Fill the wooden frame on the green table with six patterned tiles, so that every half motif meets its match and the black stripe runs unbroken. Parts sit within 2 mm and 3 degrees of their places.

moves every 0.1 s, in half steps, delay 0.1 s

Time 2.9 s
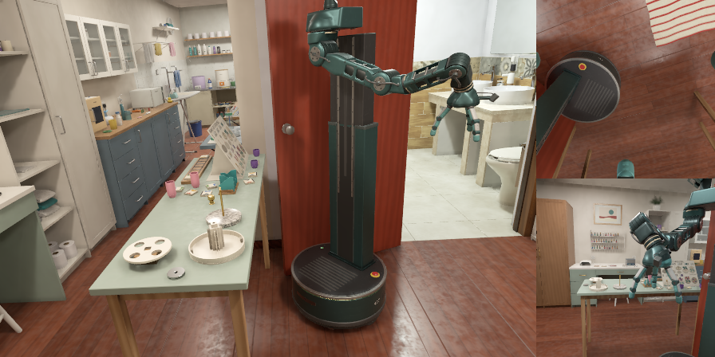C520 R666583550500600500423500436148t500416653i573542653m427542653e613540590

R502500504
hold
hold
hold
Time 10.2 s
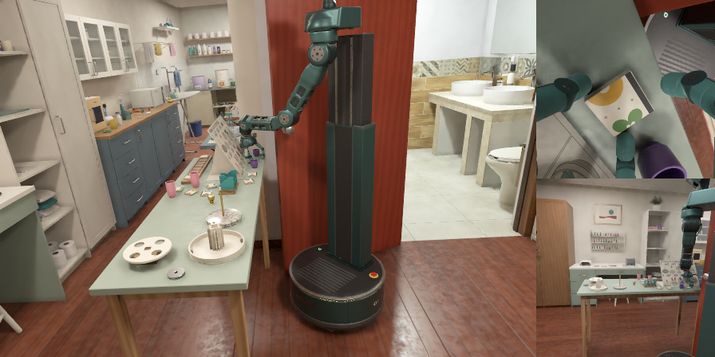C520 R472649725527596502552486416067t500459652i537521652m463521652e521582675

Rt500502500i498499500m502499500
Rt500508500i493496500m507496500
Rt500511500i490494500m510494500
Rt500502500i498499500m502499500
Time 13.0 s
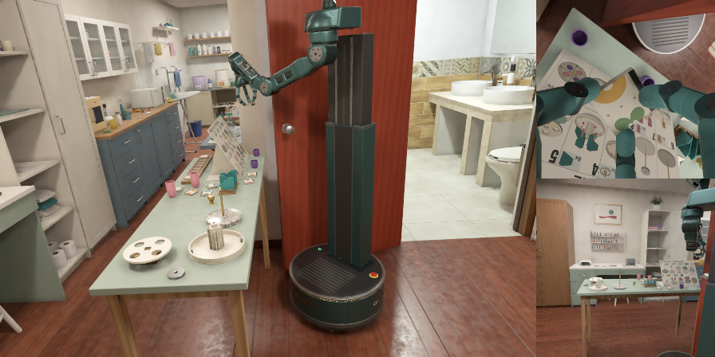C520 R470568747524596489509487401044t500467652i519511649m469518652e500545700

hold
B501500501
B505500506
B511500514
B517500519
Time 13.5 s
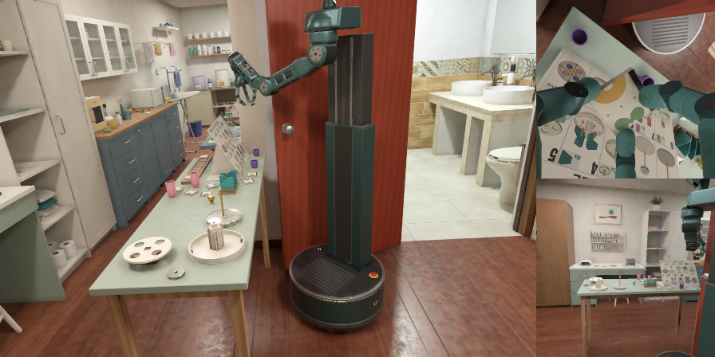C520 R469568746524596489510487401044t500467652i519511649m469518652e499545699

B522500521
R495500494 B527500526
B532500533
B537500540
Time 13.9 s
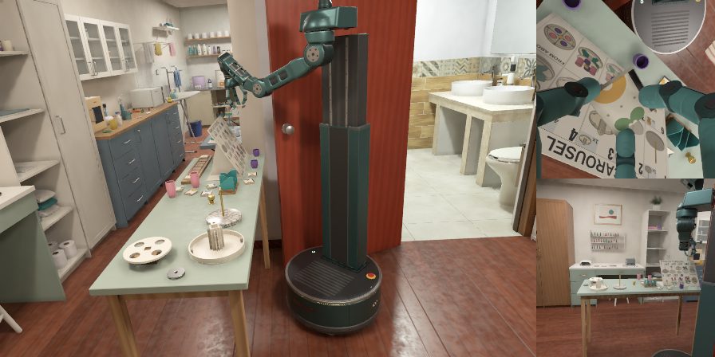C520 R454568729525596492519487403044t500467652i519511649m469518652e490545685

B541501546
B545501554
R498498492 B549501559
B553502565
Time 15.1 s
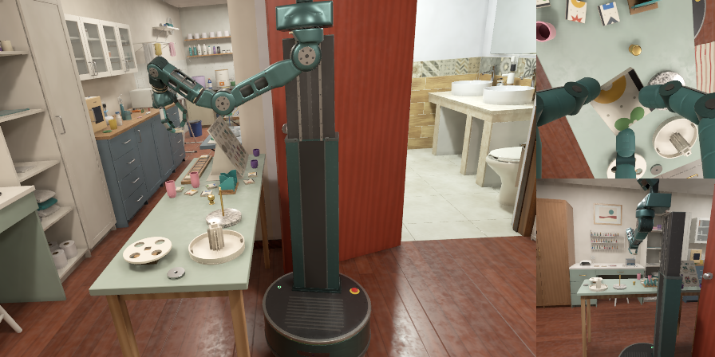C520 R403568588526596508572487431044t500467652i519511649m469518652e457545573

B563505583
B561505580
B559505577
R503498504500500500500 B557504574
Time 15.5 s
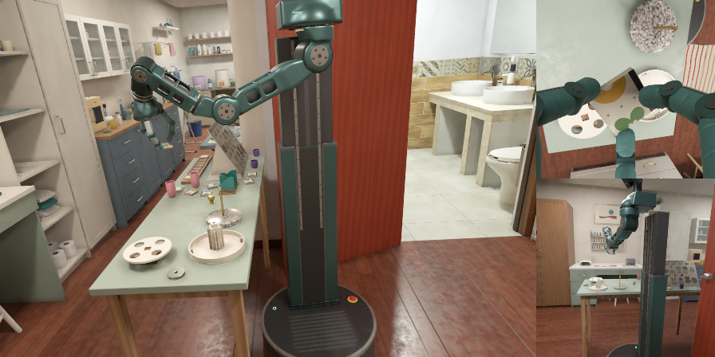C520 R409568526523596514587487452044t500467652i519511649m469518652e465545526

B555504570
B551504566
B547504562
R502498504 B544503556
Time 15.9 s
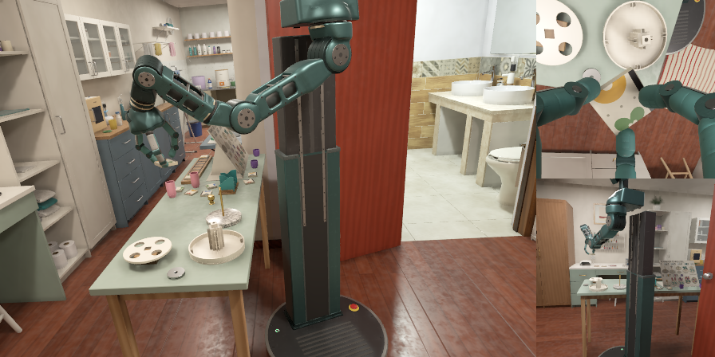C520 R427568475519596519595487472044t500467652i519511649m469518652e481545487

B539503549
B535502542
B530502536
R497500505 B525501528
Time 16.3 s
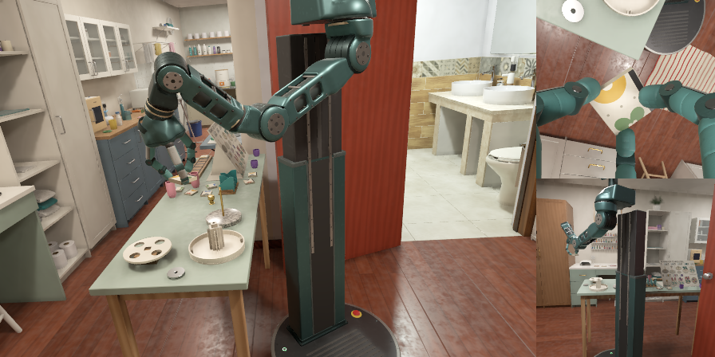C520 R447568441515596522598487488044t500467652i519511649m469518652e499545462

B519501521
B513501515
R497498507 B508501510
hold
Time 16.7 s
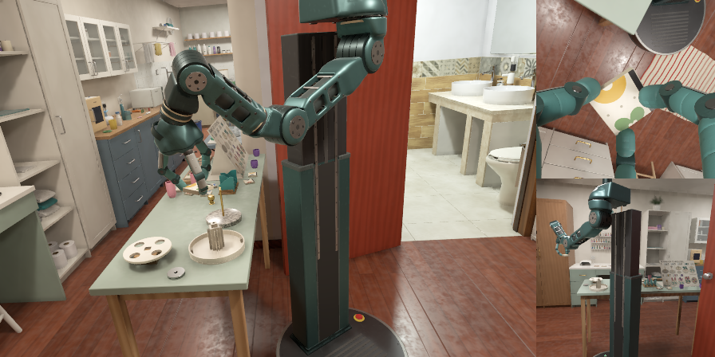C520 R458568426514596523599487495044t500467652i519511649m469518652e508545450

B503501498
B508501492
B514501483
B519500472
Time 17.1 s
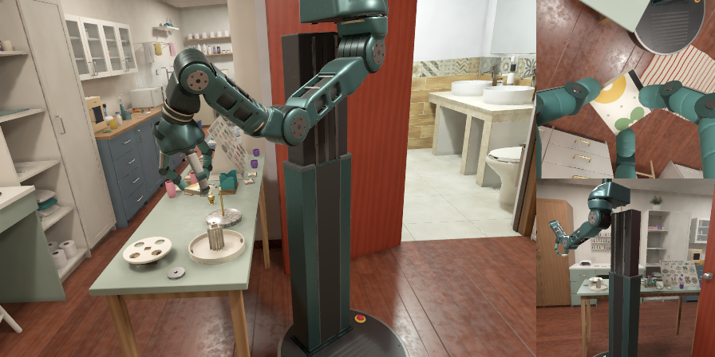C520 R459568426514596523599487495044t500467652i519511649m469518652e510545449

R503500493 B525500462
R499500498 B530499454
R498500501500502500500m512494497 B535499446
Rm512494497 B539498439
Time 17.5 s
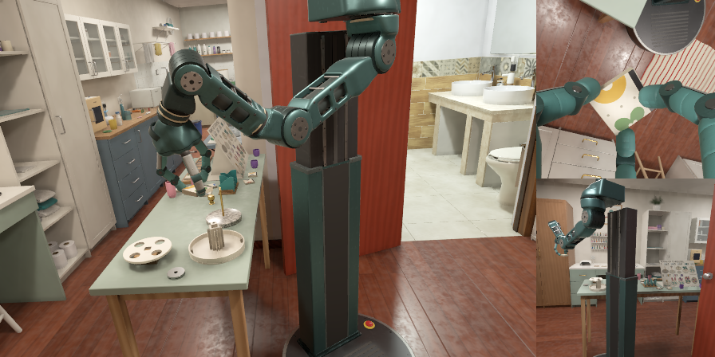C520 R457568424516596522598487488044t500467652i519511649m469518652e509545444

Rm512494497 B543497434
Rm512494497 B548496428
R500500497m512494496 B552496426
R498500499m513494496 B555495423
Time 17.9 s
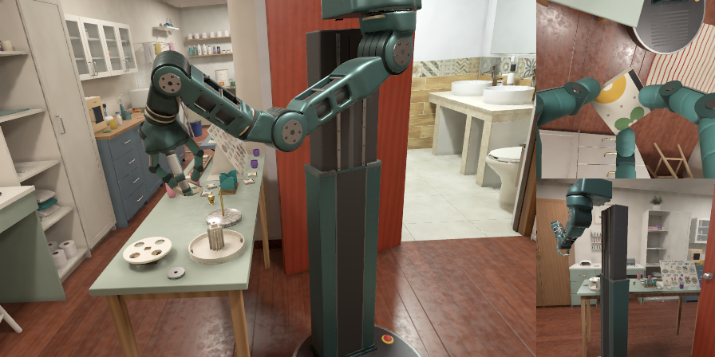C520 R451568427519596518594487470044t500467652i519511649m469518652e506545437

Rm512494496 B557494420
Rm512495496 B560494418
Rm512495496 B563493418
Rm512495497 B564493417
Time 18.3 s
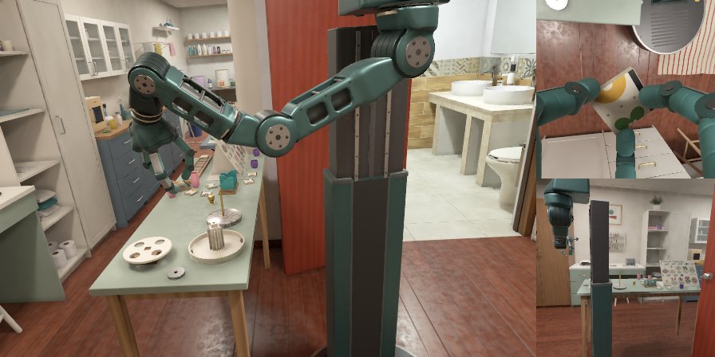C520 R444568432523596514585487449044t500467652i519511649m469518652e500545429

Rm512495497 B565493417
Rm512495497 B565493419
Rm513495496 B566493418
Rm513495496 B565493420
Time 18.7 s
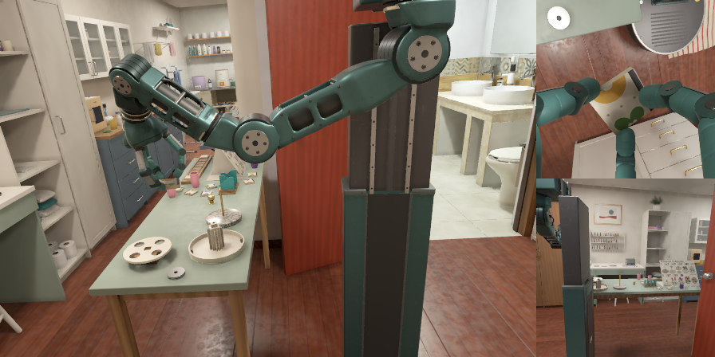C520 R438568438526596507569487429044t500467652i519511649m469518652e491545421

Rm513495496 B564494421
Rm512495496 B563494423
Rm512495496 B562494424
Rm512495496 B559494426
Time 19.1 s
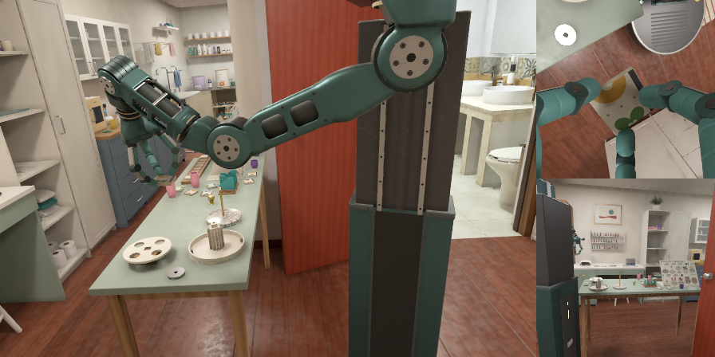C520 R433568445527596501549487414044t500467652i519511649m469518652e480545415

Rm512495497 B556495431
Rm512495497 B553495436
R500500502m512495497 B550496440
Rm513495496 B547496445
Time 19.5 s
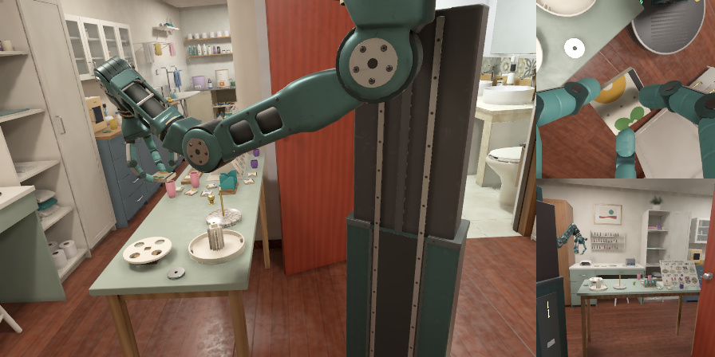C520 R431568452526596494528487405044t500467652i519511649m469518652e470545413

Rm513495496 B542497452
Rm513495496 B538497458
Rm513495496 B533498464
R501500502m513495496 B529498471
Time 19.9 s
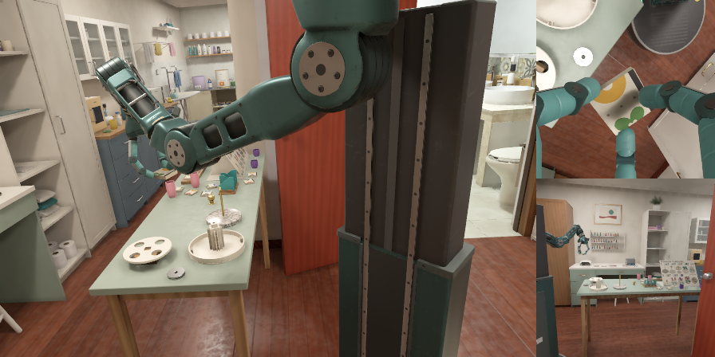C520 R430568458525596490511487402044t500467652i519511649m469518652e462545412

Rm513495496 B523499478
Rm513495496 B518499485
R502498499m513495496 B512499490
Rm513495496 B507499494
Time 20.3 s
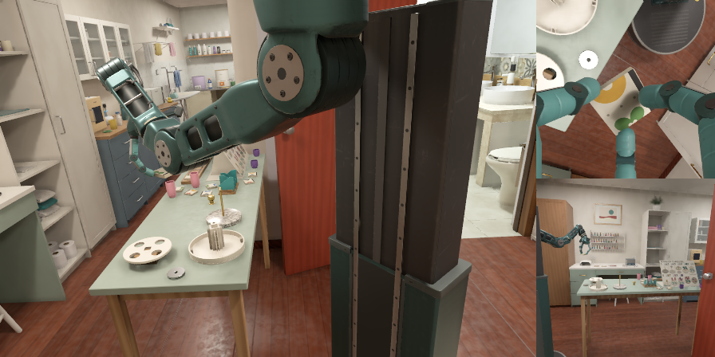C520 R429568461524596488502487401044t500467652i519511649m469518652e457545412

Rm513495496
Rm513495496 B503499497
Rm513495496 B507499492
Rm513495496 B512499489
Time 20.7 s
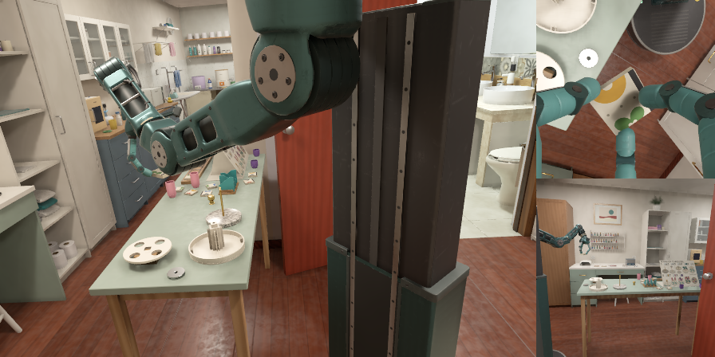C520 R429568460524596487501487401044t500467652i519511649m469518652e456545411

Rm513495496 B516499489
Rm513495496 B521499488
Rm513495496 B525499486
Rm513495496 B529499485
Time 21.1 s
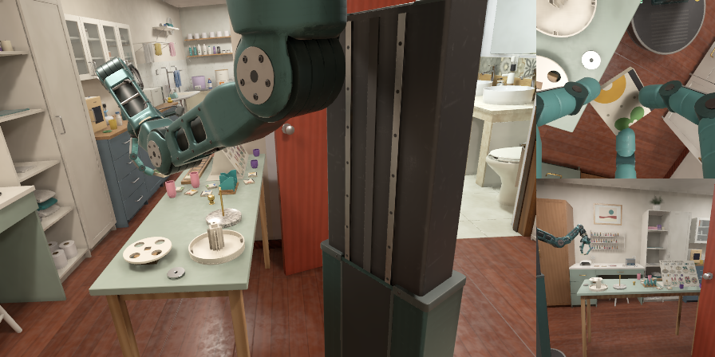C520 R428568462523596486496487401044t500467652i519511649m469518652e453545412

Rm513495496 B533499483
Rm513495496 B537500480
Rm513495496 B541500477
Rm513495496 B545500472
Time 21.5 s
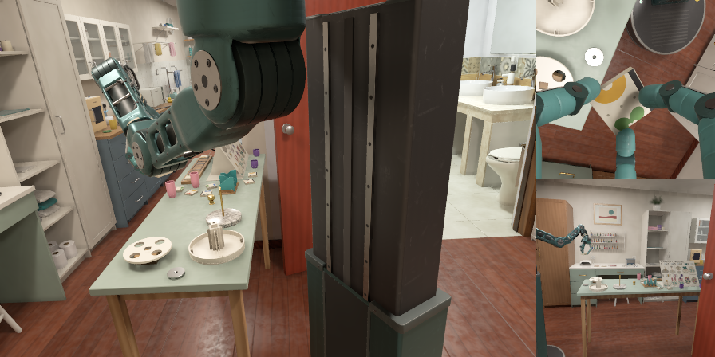C520 R425568463522596484487487402044t500467652i519511649m469518652e445545410

Rm513495496 B548499467
Rm513495496 B551499463
R501500501m513495496 B554499460
Rm513495496 B557499457
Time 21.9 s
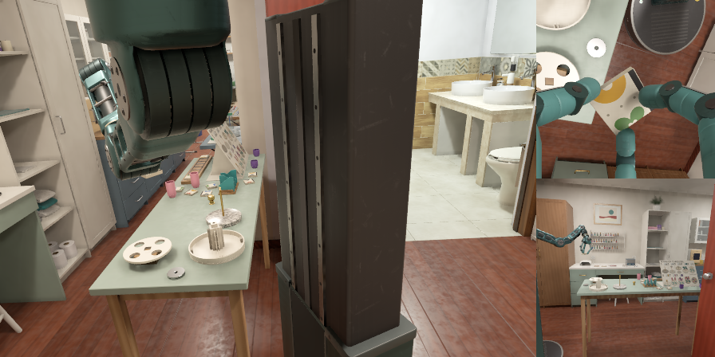C520 R418568462520596482476487404044t500467652i519511649m469518652e432545408

Rm513495496 B561499452
Rm513495496 B564498449
Rm513495496 B565498446
Rm513495496 B567498444
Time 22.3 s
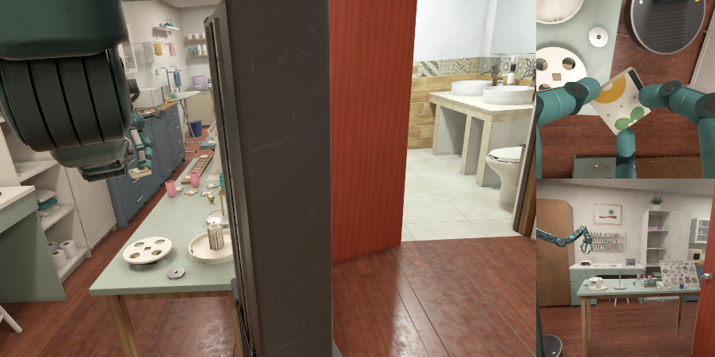C520 R411568464517596479462487408044t500467652i519511649m469518652e416545408

Rm513495496 B569497442
Rm513495496 B571497438
Rm513495496 B572497438
Rm513495496 B574496438
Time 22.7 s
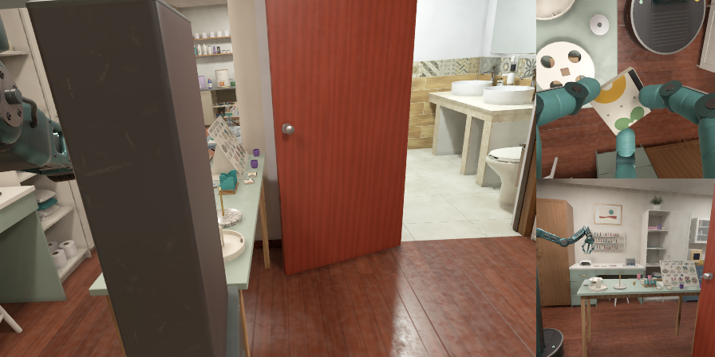C520 R403568467513596477447487416044t500467652i519511649m469518652e399545411

R499500502m513495496 B575496436
Rm513495496 B575496437
Rm513495496 B575496437
Rm513495496 B575496436
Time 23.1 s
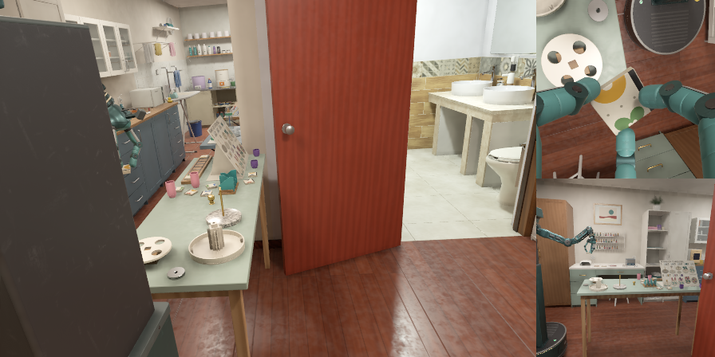C520 R396568472508596475432487428044t500467652i519511649m469518652e382545418

Rm513495496 B575496437
Rm513495496 B574495438
Rm513495496 B574495437
Rm513496496 B573496440
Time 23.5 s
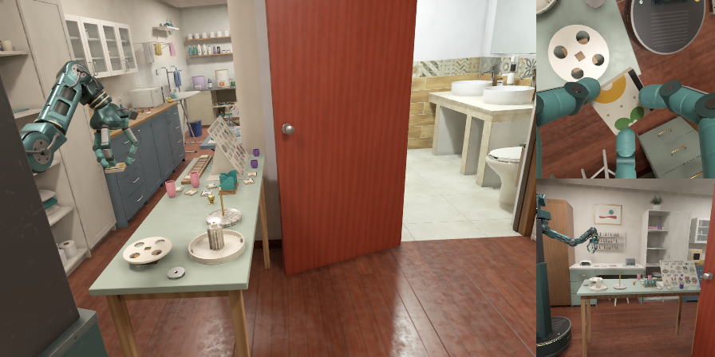C520 R390568478503596473419487442044t500467652i519511649m469518652e366545428

Rm513496496 B572496443
Rm513496496 B570496442
Rm513496496 B568496443
Rm513496496 B566496445
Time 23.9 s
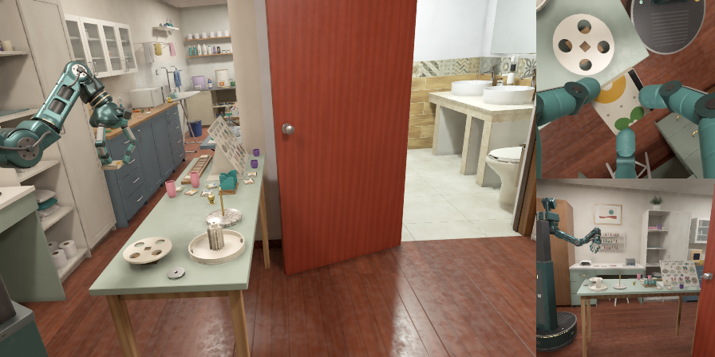C520 R385568486499596473410487458044t500467652i519511649m469518652e352545441

Rm513496496 B564496448
Rm513496497 B562496450
Rm513496497 B559497453
Rm513496496 B555497456
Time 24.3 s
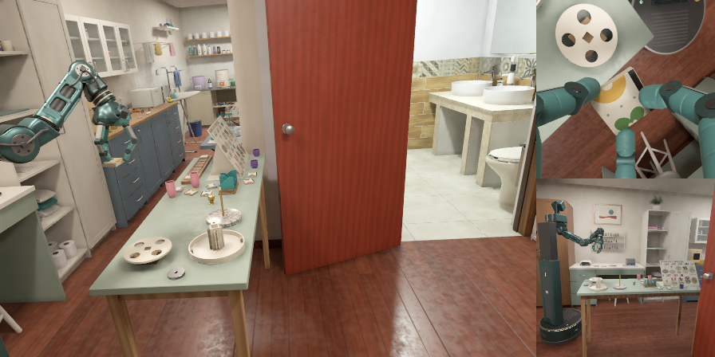C520 R383568493494596474405487473044t500467652i519511649m470518652e342545454

R500500500m513496496 B552497458
Rm513496496 B549497461
Rm513496496 B546498465
Rm513496496 B542498469
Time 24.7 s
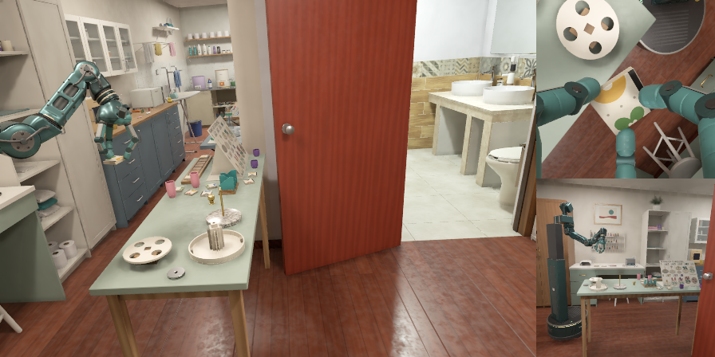C520 R381568499491596475402487487044t500467652i519511649m469518652e336545466

Rm513496496 B538498471
Rm513496496 B534499475
Rm513496496 B530499480
Rm513496496 B526499483
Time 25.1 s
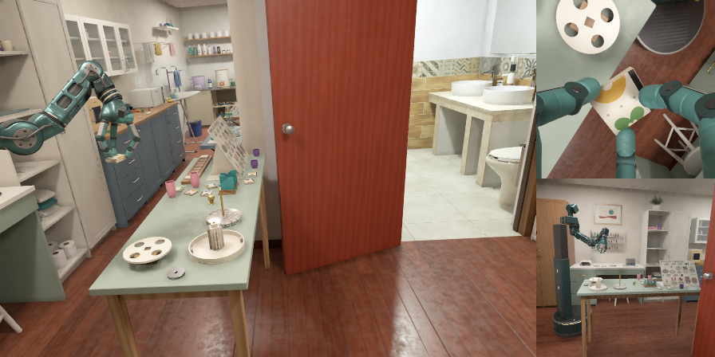C520 R380568504488596476401487497044t500467652i519511649m470518652e332545475

R500498500m513496496 B521499486
Rm513496496 B517499489
Rm513496496 B513499492
R501500497m513496496 B509500495
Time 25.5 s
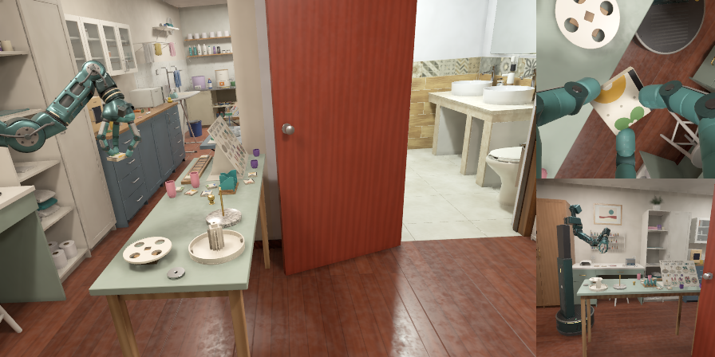C520 R380568507487596477401487502044t500467653i519511649m470518652e330545481

Rm513496496
Rm513496496
Rm513496496
Rm513496496
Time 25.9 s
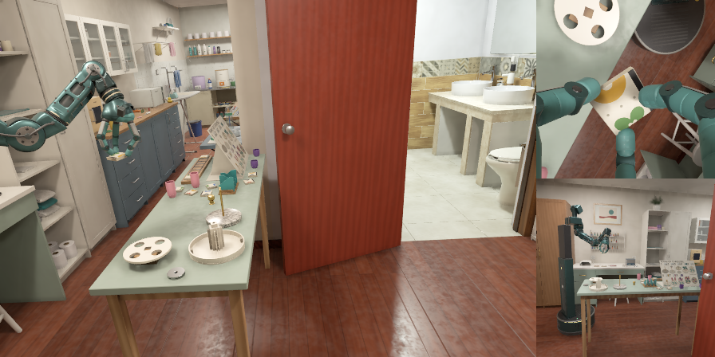C520 R379568508487596477401487502044t500467653i519511649m470518652e329545483

Rm513496496
Rm513496496
Rm513496496
Rm513496496
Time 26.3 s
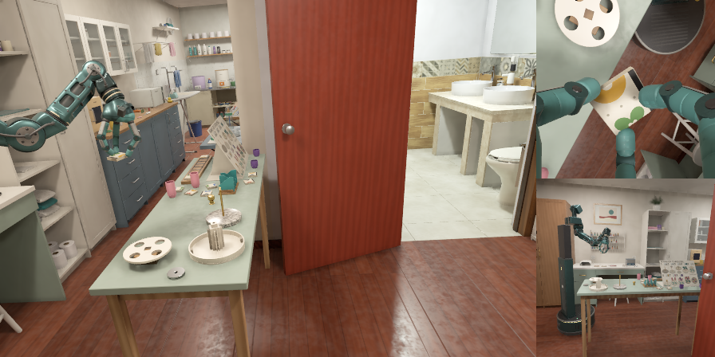C520 R380568508487596477401487503044t500467653i519511649m470518652e330545482

Rm513496496
Rm513496496
Rm513496496
Rm513496496 B502500498
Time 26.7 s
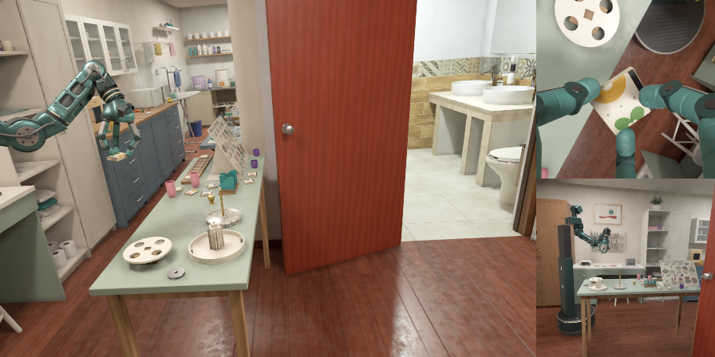C520 R380568507486596477401487503044t500467653i519511649m470518652e330545482

Rm513496496 B506500494
Rm513496496 B512500489
Rm513496496 B518500484
Rm513496496 B524500480
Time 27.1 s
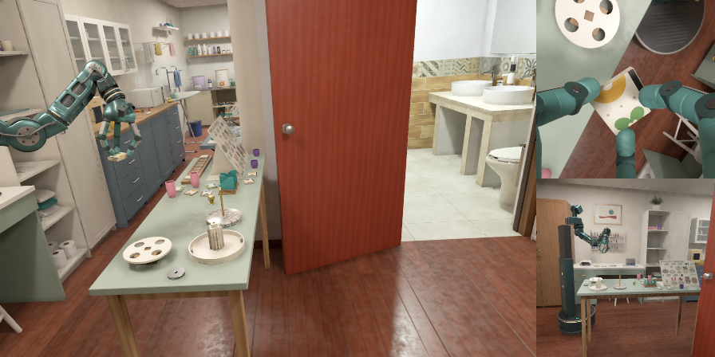C520 R381568507486596477401487505044t500467653i519511649m470518652e330545483

R498500504m513496496 B529500475
Rm513496496 B534499470
R500500500m513496496 B539499463
Rm513496496 B545499459
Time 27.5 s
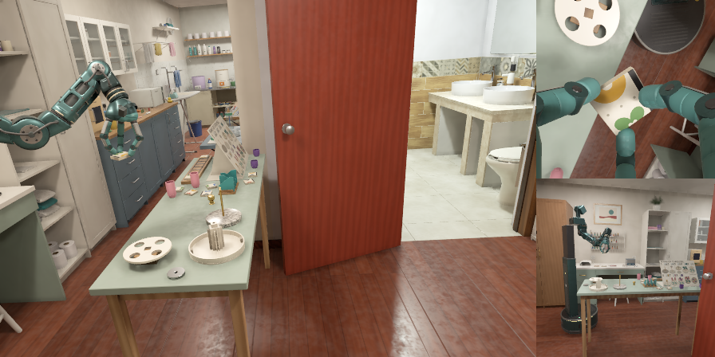C520 R381568510484596478402487513044t500467653i519511649m470518652e329545490

Rm513496496 B549498454
Rm513496496 B553498448
Rm513496496 B557497444
Rm513496496 B560497442
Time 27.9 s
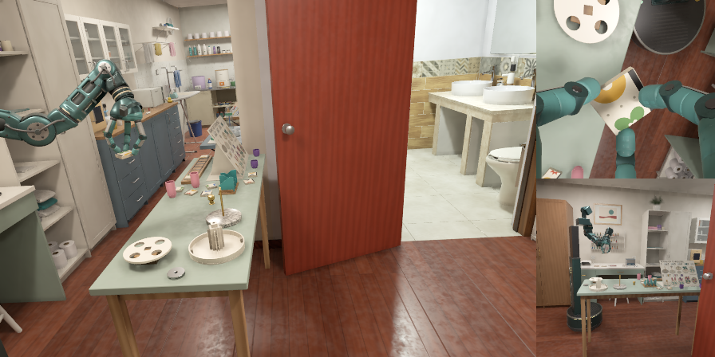C520 R384568513481596481404487527044t500467653i519511649m470518652e329545501

Rm513496496 B563496439
Rm513496496 B566496436
Rm513496496 B568496434
R502500501m513496496 B570496432
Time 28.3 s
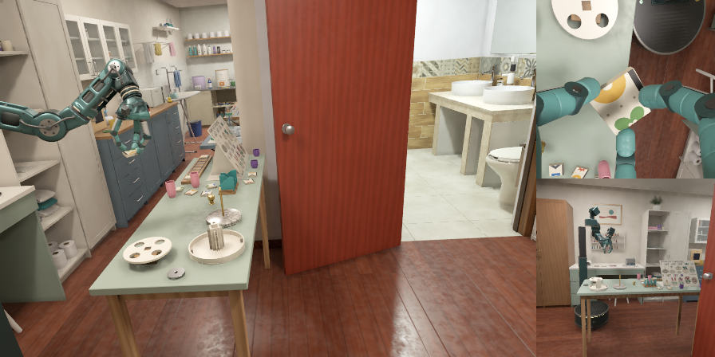C520 R388568517478596485411487544044t500467653i519511649m470518652e332545515

Rm513496496 B572495430
Rm513496496 B573495429
Rm513496496 B573495430
Rm513496496 B574495429
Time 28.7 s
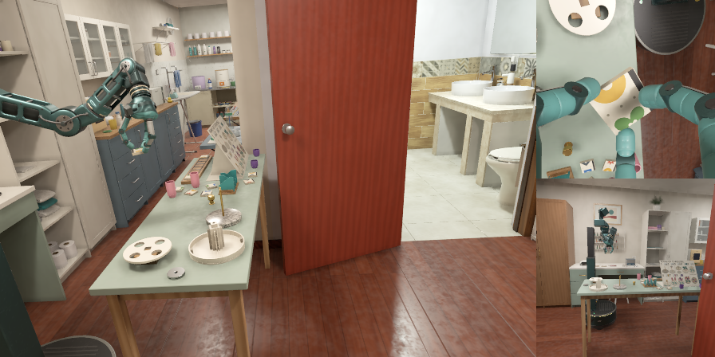C520 R393568520475596490422487562044t500467653i519511649m470518652e338545530

Rm513496496 B574495429
Rm513496496 B573495430
Rm513496496 B571495431
Rm513496496 B569495433
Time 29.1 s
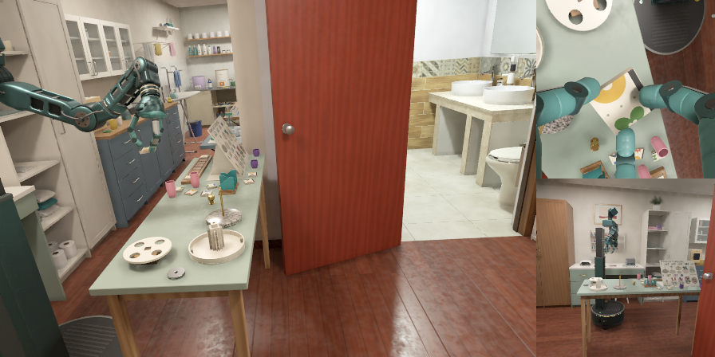C520 R399568523474596495438487577044t500467653i519511649m470518652e347545544

Rm513496496 B567495436
Rm513496496 B565495439
Rm513496496 B562496442
Rm513496496 B558496446
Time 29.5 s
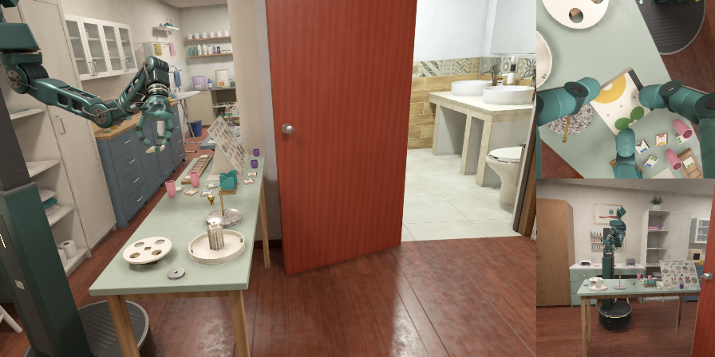C520 R405568523473596501455487588044t500467653i519511649m470518652e358545555

Rm513496496 B555496449
Rm513496496 B551497454
R500500498m513496496 B546497461
Rm513496496 B541498465
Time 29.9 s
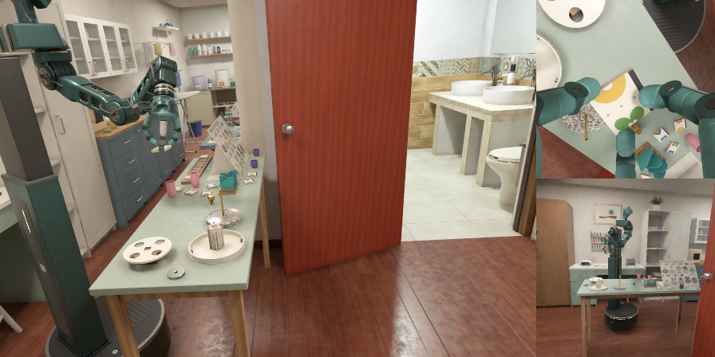C520 R409568523474596505470487595044t500467653i519511649m470518652e369545562

Rm513496496 B537498469
Rm513496496 B532499474
Rm513496496 B526499480
Rm513496496 B521499486
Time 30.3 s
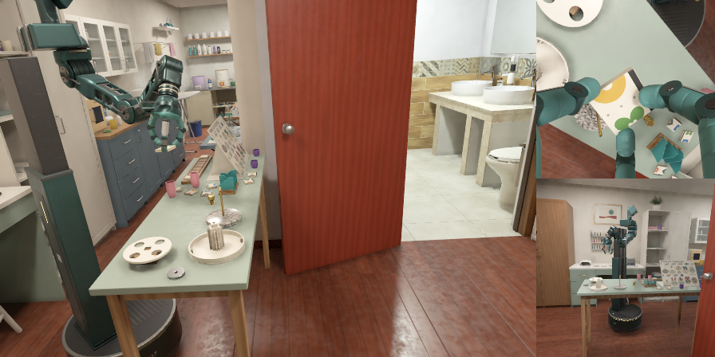C520 R413568522474596508481487597044t500467653i519511649m470518652e377545565

R498498501m513496496 B516499490
Rm513496496 B510500495
Rm513496496
Rm513496496
